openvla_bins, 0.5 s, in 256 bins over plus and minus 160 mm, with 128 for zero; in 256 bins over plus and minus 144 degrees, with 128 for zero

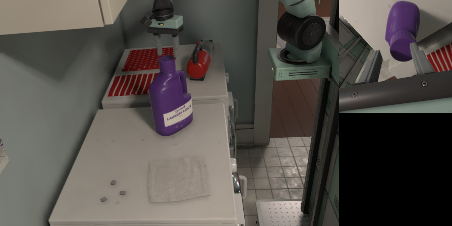R -5 -205 1152, 10 83 55, -90 -16 41, 51. Camera 779, -11 -83 -55

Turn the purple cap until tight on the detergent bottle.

151 146 73 128 128 128 199
